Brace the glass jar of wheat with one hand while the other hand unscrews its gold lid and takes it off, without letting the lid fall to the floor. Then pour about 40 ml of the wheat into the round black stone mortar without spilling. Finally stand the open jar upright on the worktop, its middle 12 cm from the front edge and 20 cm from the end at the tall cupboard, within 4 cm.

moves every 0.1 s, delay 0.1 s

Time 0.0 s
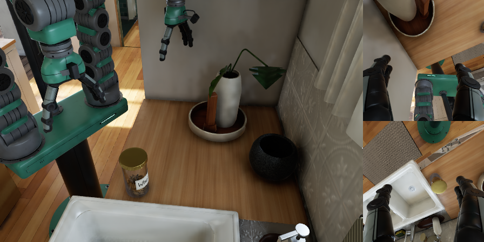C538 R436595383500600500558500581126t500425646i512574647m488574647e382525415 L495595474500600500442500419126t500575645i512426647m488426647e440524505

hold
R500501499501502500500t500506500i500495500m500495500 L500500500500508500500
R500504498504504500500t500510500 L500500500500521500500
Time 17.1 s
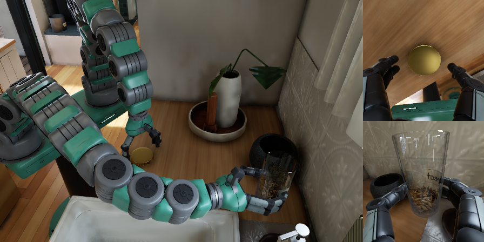C538 R555632357594514531532500405062t500461645i512540647m488540646e439604369 L467659418500600500426500433100t500559645i512442647m488442647e435552459

L500476500
L500482500
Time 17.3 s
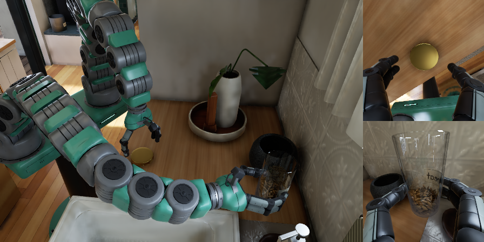C538 R555632357594514531532500405062t500461645i512540647m488540646e439604369 L466654418500600500426500433100t500559645i512442647m488442647e434550461

L500488499
L500494500
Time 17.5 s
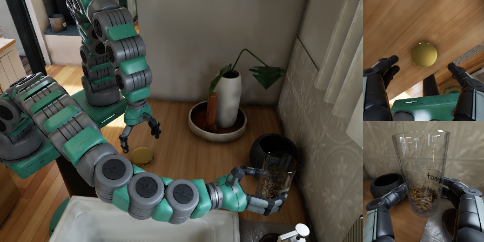C538 R555632357594514531531500405062t500461645i512540647m488540646e439604369 L466651418500600500426500433100t500559645i512442647m488442647e433549462

hold
hold
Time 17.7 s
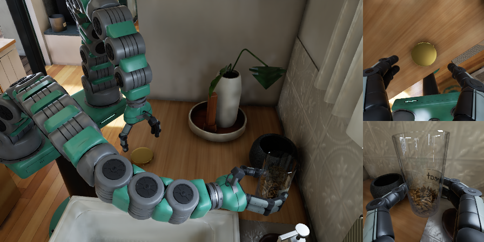C538 R555632357594514531531500405062t500461645i512540647m488540646e439604369 L467650418500600500426500433100t500559645i512442647m488442647e433548462

hold
R502500503497500500500 L500490500
R505500507493500500500 L500478500
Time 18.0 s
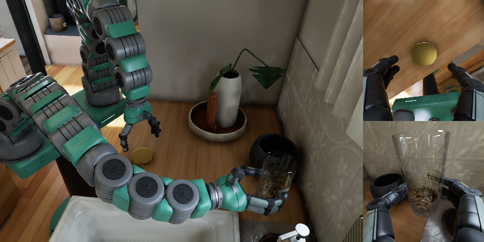C538 R555633357594515531531499405062t500461645i512540647m488540646e439603369 L466649418500600500426500433100t500559645i512442647m488442647e433548462

R508500511488500500500 L500465503e499484513
R511501514485500500500 L499458508
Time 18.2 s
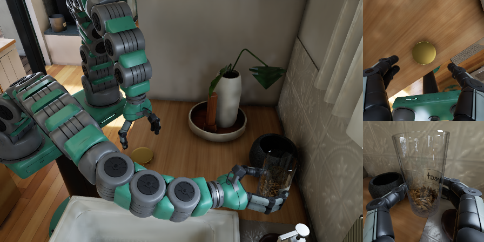C538 R556633359594517530531493405062t500461645i512540647m488540646e440602371 L466644418500600500426500433100t500559645i512442647m488442647e433545465

R513502517483500500500 L496457521
R513501516481500499500 L494461535
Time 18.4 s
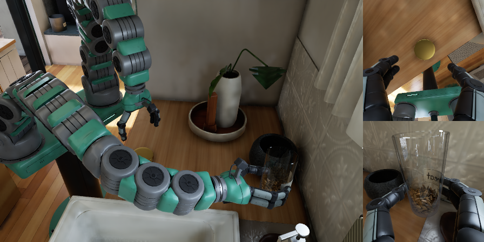C538 R559633362594520528532482407062t500461645i512540646m488540646e442600375 L466635420500600500426500433100t500559645i512442647m488442647e431540470

R513501518481500499500 L492466544
R513501517481501500500 L492469545
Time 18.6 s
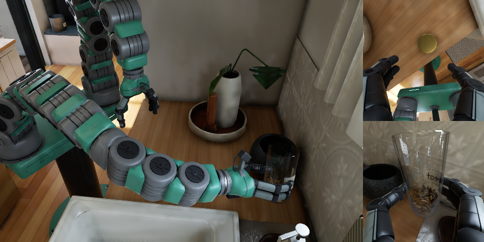C538 R562634366594523525532469410062t500461645i512540646m488540646e444599379 L465627429500600500426500433100t500559645i512442647m488442647e427535479

R513501517481501500500 L492469546
R513500518481500500500 L492469547
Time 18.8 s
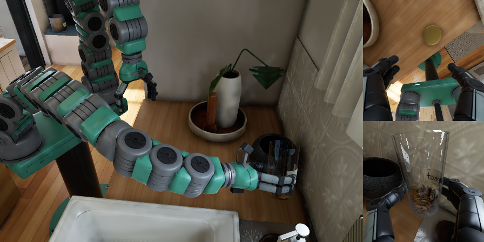C538 R565635369594527521532457415062t500461645i512540646m488540646e446597383 L463620439501600499426500433100t500559645i512442647m488442647e423531489

R513501518481500500500 L491470547
R513501519481500499500 L492471545
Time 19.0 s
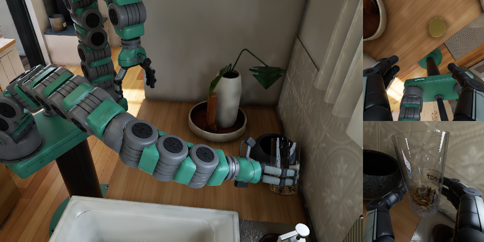C538 R568635373594530518532446422062t500461645i512540646m488540646e448596388 L461614449500600499426500433100t500559645i512442647m488442647e419528498

R512501517481501499500 L493474540
R511500516481501500500 L494478534
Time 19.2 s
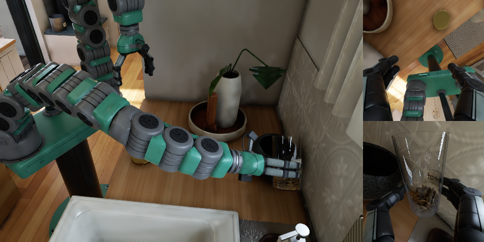C538 R570635376594531513531435431062t500461645i512540646m488540646e450595392 L460608458500600499426500433100t500559645i512442647m488442647e416525506

R508499511482500500500 L496483525
R505499508483500500500 L497489517
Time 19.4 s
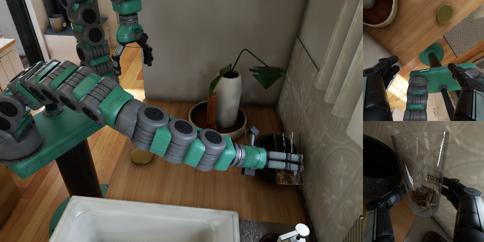C538 R573635379594533508531426440062t500461645i512540646m488539646e451594396 L458603465501600499426500433100t500559645i512442647m488442647e414524511

R502499503486501500500 L499494509
R500498502489500500500 L500498503
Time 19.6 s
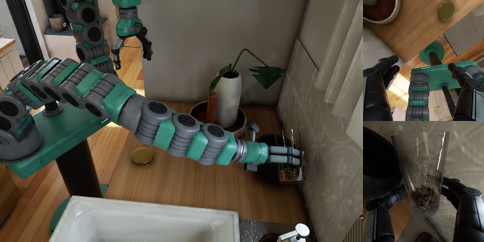C538 R574635380594533504531419450062t500461645i512540646m488539646e451593399 L458601468500600500426500433100t500559645i512442647m488442647e413523512

R500498501489500500500
R500496500486500500500
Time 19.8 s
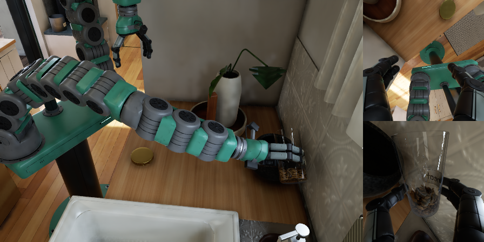C538 R573635380594534502531416456062t500460645i512540646m488539646e451593400 L458601468500600500426500433100t500559645i512442647m488442647e413523512

R500496501486500500500
R499496501487501500500
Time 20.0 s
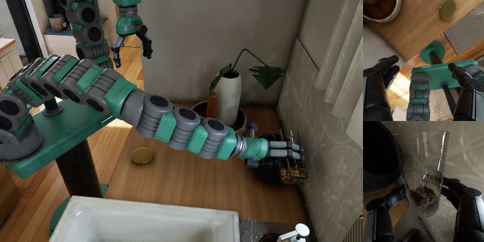C538 R574634380594534499531411466062t500460645i512540646m488539646e451592402 L458601468500600500426500433100t500559645i512442647m488442647e413523512

R499496502488501500500t500537488i500470493m500469493
R500495502488500499500
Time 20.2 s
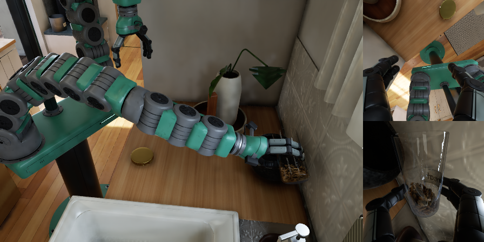C538 R573634380594534495531409474062t500460645i512540646m488539646e450592404 L458601468500600500426500433100t500559645i512442647m488442647e413523512

R500494503486500499500
R500493504483500500500
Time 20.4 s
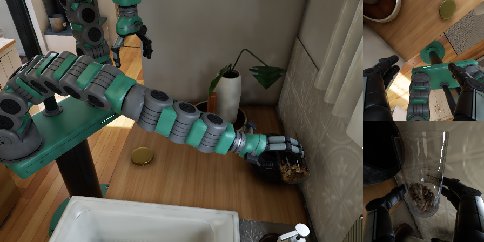C538 R574633381594533492531407482062t500461645i512540646m488539646e450592405 L458601468500600500426500433100t500559645i512442647m488442647e413523512

R500492506482500500500
R500492506482501499500
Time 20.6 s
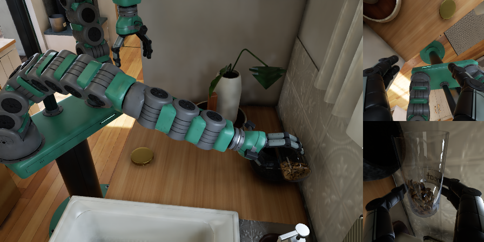C538 R573631381594532488531405495062t500461645i512540646m488539646e450591408 L458601468500600500426500433100t500559645i512442647m488442647e413523512

R500492507483501500500
R500493508484500500500
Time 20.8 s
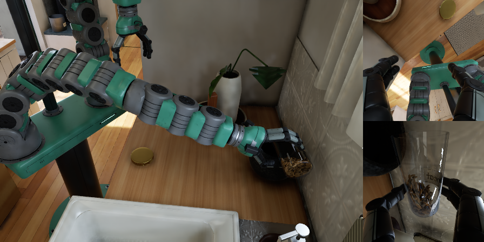C538 R573629383594529483531405510062t500461645i512540646m488539646e449592411 L458601468500600500426500433100t500559645i512442647m488442647e413523512

R500492508484500500500
R500492508485500500500
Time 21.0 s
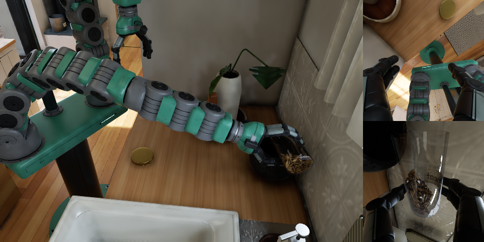C538 R574628384594527481531407518062t500461645i512540646m488539646e449593415 L458601468500600500426500433100t500559645i512442647m488442647e413523512

R500492508487500500500
R500493507489501499500
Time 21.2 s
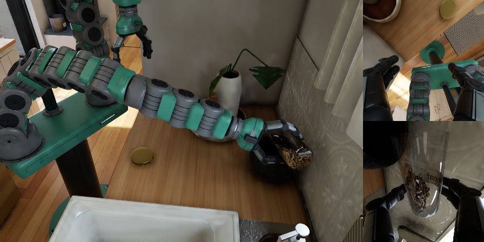C538 R573626386594525478531410530062t500461645i512540646m488539646e448593417 L458601468500600500426500433100t500559645i512442647m488442647e413523512

R500495504493501499500
hold
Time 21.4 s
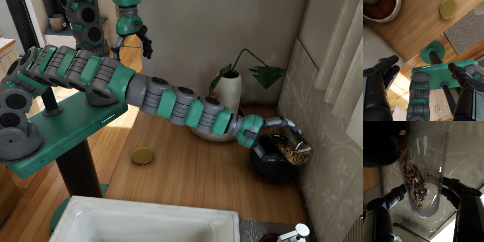C538 R574625387594523476531411535062t500461645i512540646m488539646e448594420 L458601468500600500426500433100t500559645i512442647m488442647e413523512

R500502496505500500500
R500504495511500500500
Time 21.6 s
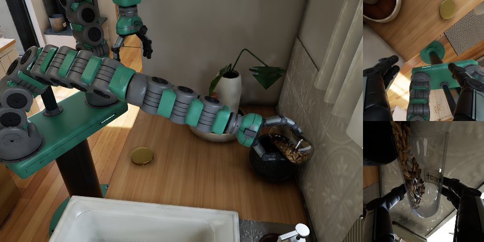C538 R573625387594523476531411535062t500461645i512540646m488539646e448594419 L458601468500600500426500433100t500559645i512442647m488442647e413523512

R499506492513500500500
R500506494512500500500
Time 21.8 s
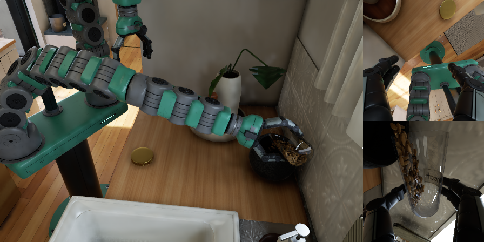C538 R573626385594525478531409526062t500461645i512540646m488539646e449593416 L458601468500600500426500433100t500559645i512442647m488442647e413523512

R500505496508500500500
hold
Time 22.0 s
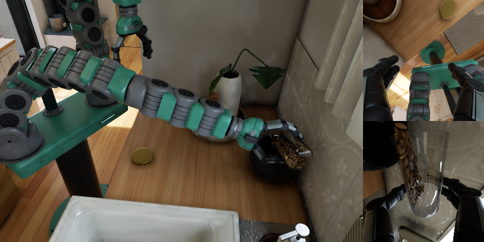C538 R574627384594527480531407519062t500461645i512540646m488539646e449593415 L458601468500600500426500433100t500559645i512442647m488442647e413523512

hold
hold
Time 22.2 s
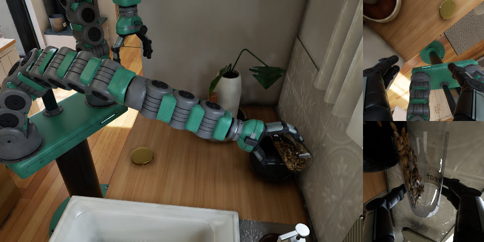C538 R573628384594527480531406518062t500461645i512540646m488539646e449593414 L458601468500600500426500433100t500559645i512442647m488442647e413523512

hold
hold
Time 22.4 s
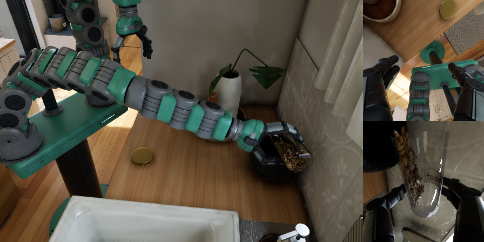C538 R573628384594527480531406518062t500461645i512540646m488539646e449593414 L458601468500600500426500433100t500559645i512442647m488442647e413523512

hold
R500499500
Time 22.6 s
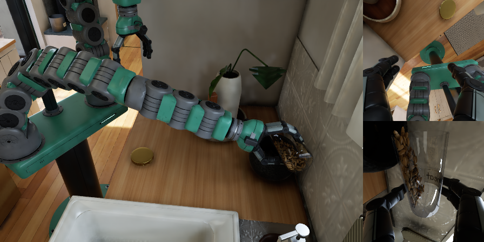C538 R573628384594527480531406518062t500461645i512540646m488539646e449593414 L458601468500600500426500433100t500559645i512442647m488442647e413523512

hold
R500500500501500500500
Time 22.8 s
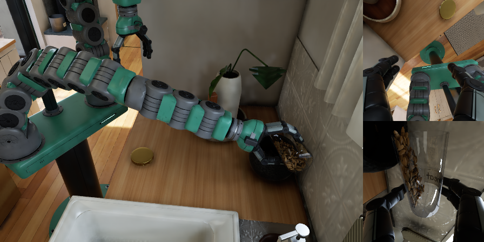C538 R574628384594527480531406518062t500461645i512540646m488539646e449593414 L458601468500600500426500433100t500559645i512442647m488442647e413523512

R500501499503500500500
R500502497507500500500
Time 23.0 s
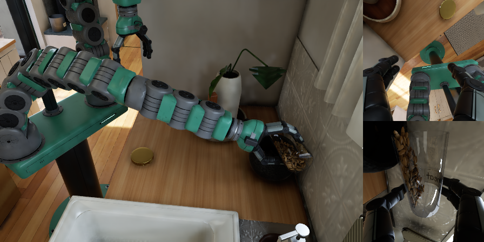C538 R574628384594527481531406516062t500461645i512540646m488539646e449593414 L458601468500600500426500433100t500559645i512442647m488442647e413523512

R500504496511500500500
R499507494515500500500
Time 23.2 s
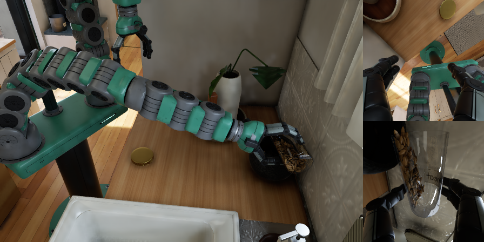C538 R574629383594529483531405509062t500461645i512540646m488539646e449592412 L458601468500600500426500433100t500559645i512442647m488442647e413523512

R499507494517500500500
R500507494518499501500
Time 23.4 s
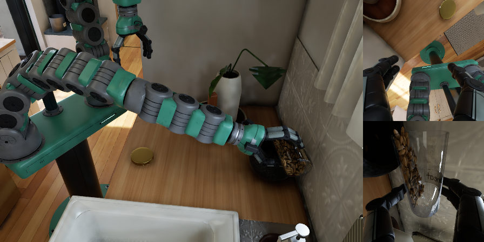C538 R573631382594530486530405497062t500461645i512540646m488539646e450592409 L458601468500600500426500433100t500559645i512442647m488442647e413523512

R500507495518499501500e503495482
R499505494518500500500
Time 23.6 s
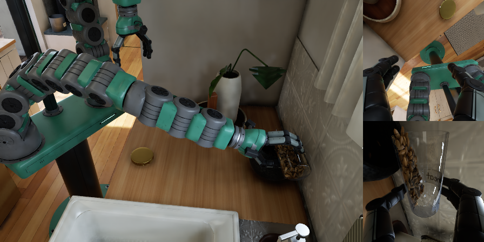C538 R574633381594533491531406485062t500461645i512540646m488539646e450591406 L458601468500600500426500433100t500559645i512442647m488442647e413523512

R499502495518500500500
R500501498517499500500
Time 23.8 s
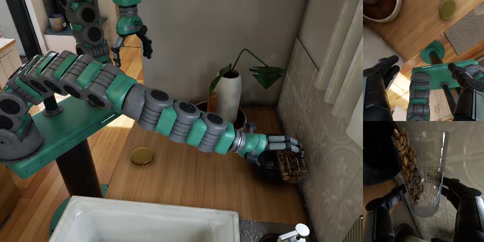C538 R574634381594534495531409472062t500461645i512540646m488539646e451591403 L458601468500600500426500433100t500559645i512442647m488442647e413523512

R500501497515499500500
R500500498513500500500
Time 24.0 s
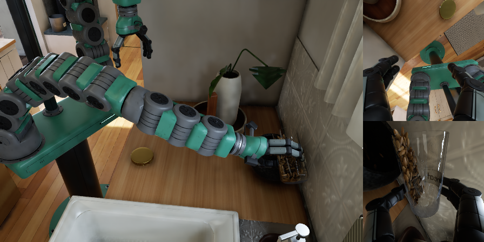C538 R574634380594534499531413462062t500461645i512540646m488539646e451592401 L458601468500600500426500433100t500559645i512442647m488442647e413523512

R500500498509500500500
R500500499506500500500
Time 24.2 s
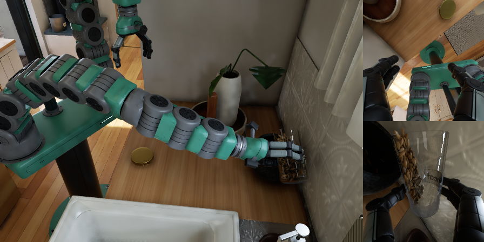C538 R574634380594534502531416456062t500461645i512540646m488539646e451592399 L458601468500600500426500433100t500559645i512442647m488442647e413523512

hold
hold
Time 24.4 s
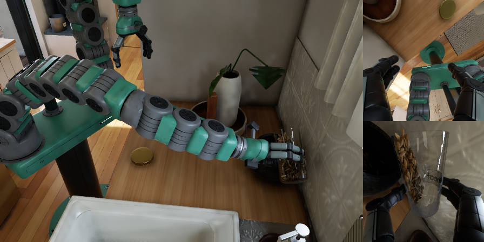C538 R573635380594534503531417453062t500461645i512540646m488539646e451592399 L458601468500600500426500433100t500559645i512442647m488442647e413523512

hold
hold
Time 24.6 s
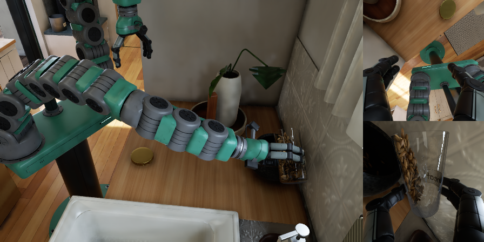C538 R574635380594534503531417454062t500461645i512540646m488539646e451592399 L458601468500600500426500433100t500559645i512442647m488442647e413523512

hold
hold
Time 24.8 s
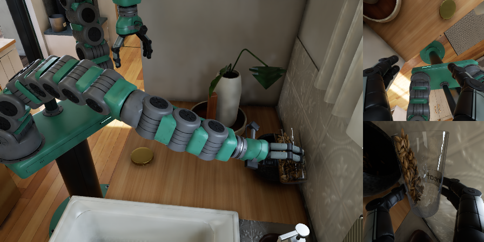C538 R574635380594534503531417454062t500461645i512540646m488539646e451592399 L458601468500600500426500433100t500559645i512442647m488442647e413523512

R500499501497500500500
R500498501494500500500
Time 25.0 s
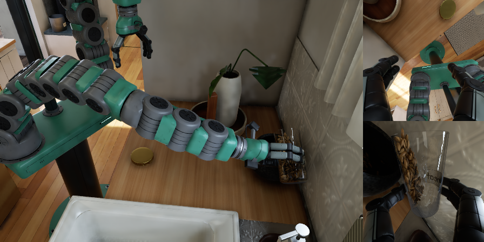C538 R574635380594534502532416456062t500461645i512540646m488539646e451592399 L458601468500600500426500433100t500559645i512442647m488442647e413523512

R500497501489500499500
R499497501485500499500
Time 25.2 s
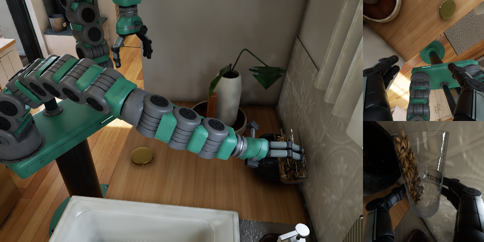C538 R574634380594534500531413461062t500461645i512540646m488539646e451592400 L458601468500600500426500433100t500559645i512442647m488442647e413523512

R499496503483500500500
R500494503482500500500
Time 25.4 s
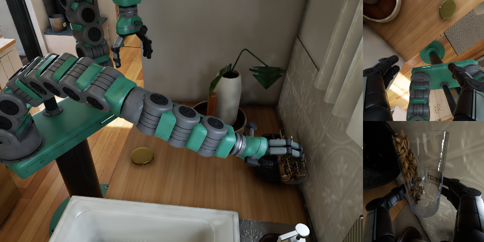C538 R573633380594533495531408476062t500461645i512540646m488539646e451591403 L458601468500600500426500433100t500559645i512442647m488442647e413523512

R500493503482500500500
R500493505482500499500
